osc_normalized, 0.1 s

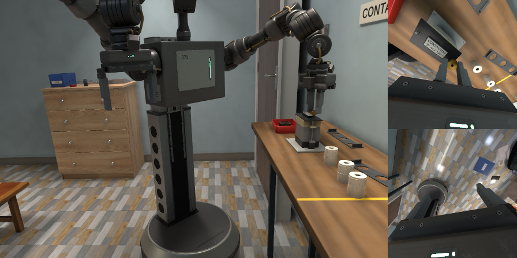R 448 -472 1064, 0 0 -100, 0 -100 0, 110. L 614 114 967, 0 0 -100, 97 -26 0, 22. Base. Camera 1037 -747 1160, -76 60 -27, 63 78 -5

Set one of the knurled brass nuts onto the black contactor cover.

[0.000, 0.000, 0.000, 0.000, 0.000, 0.000, -1.00, 0.000, 0.000, 0.000, -0.001, 0.001, 0.299, 1.00, 0.000, 0.000, 0.000]
